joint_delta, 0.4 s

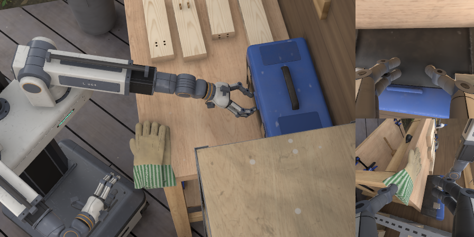R joints 3 72 16 67 -95 -110, 430 36 967, -15 93 -34, -5 34 94, 60, tips 0 -39 145, 12 38 146, -12 38 146. L joints 31 79 57 -13 -18 -74, 624 538 974, 71 52 -48, -59 81 -1, 43, tips 0 27 144, 12 -33 146, -12 -32 147. Torso joints 673. Camera 1050 -245 2496, -34 34 -88, 80 59 -8

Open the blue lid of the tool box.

R499500500500500500501t500500500i500500500m500500500 L503500504516503480520t500520503i500500500m500499500
